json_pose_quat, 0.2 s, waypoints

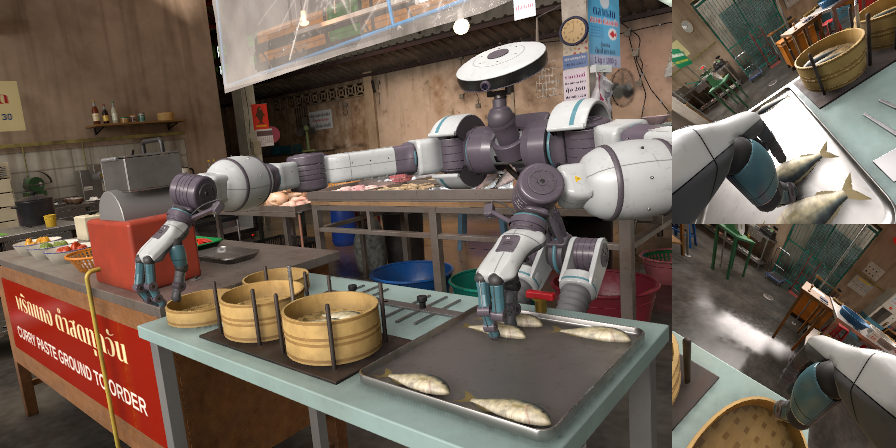R 1057 -362 74, 0 1 -100, 100 0 0, 18, tips 21 39 153, 30 77 154, 6 78 154. L 762 289 25, 0 0 -100, -100 0 0, 20, tips 22 -29 153, 23 -86 154, 8 -54 92. Base. Camera 1598 749 379, -69 -71 -15, -70 71 -11
{"right": {"position": [1.057, -0.362, 0.074], "rotation": [0.002, -0.708, -0.706, -0.002], "gripper": 0.018, "thumb": [0.021, 0.039, 0.153], "index": [0.030, 0.077, 0.154], "middle": [0.006, 0.078, 0.154]}, "left": {"position": [0.762, 0.289, 0.025], "rotation": [0.002, 0.708, -0.706, 0.001], "gripper": 0.020, "thumb": [0.022, -0.029, 0.153], "index": [0.023, -0.086, 0.154], "middle": [0.008, -0.054, 0.092]}, "base": [0.000, 0.000, 0.000]}

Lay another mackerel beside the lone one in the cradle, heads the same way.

{"left": {"position": [0.762, 0.290, 0.023], "rotation": [0.003, 0.708, -0.706, 0.000], "thumb": [0.021, -0.031, 0.153], "index": [0.022, -0.086, 0.154], "middle": [0.008, -0.054, 0.093]}}
